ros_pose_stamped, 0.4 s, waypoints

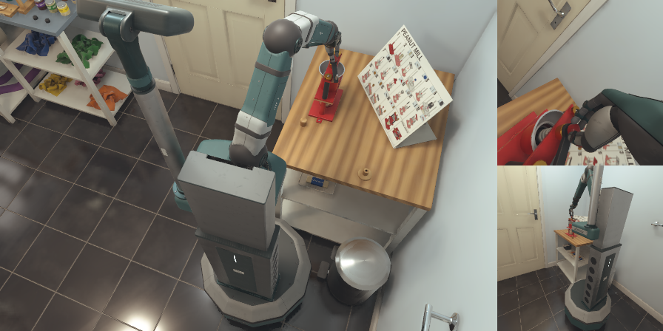R 646 -147 1042, 1 -21 -98, 100 2 0, 12, tips 15 31 124, 24 57 125, 6 59 125. Base. Camera -506 -250 2125, 47 21 -86, 32 -95 -6
pose: {position: {x: 0.6460, y: -0.1465, z: 1.0419}, orientation: {x: 0.696, y: 0.710, z: -0.072, w: 0.076}}
gripper: {position: 0.0118}
thumb: {thumb_x: 0.0150, thumb_y: 0.0315, thumb_z: 0.1240}
index: {index_x: 0.0238, index_y: 0.0575, index_z: 0.1245}
middle: {middle_x: 0.0063, middle_y: 0.0591, middle_z: 0.1252}
base: {forward: 0.0000, left: 0.0000, turn_left: 0.000}

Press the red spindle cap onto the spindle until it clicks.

pose: {position: {x: 0.6452, y: -0.1460, z: 1.0385}, orientation: {x: 0.696, y: 0.710, z: -0.071, w: 0.076}}
gripper: {position: 0.0002}
thumb: {thumb_x: 0.0150, thumb_y: 0.0510, thumb_z: 0.1174}
index: {index_x: 0.0221, index_y: 0.0507, index_z: 0.1218}
middle: {middle_x: 0.0057, middle_y: 0.0455, middle_z: 0.1190}
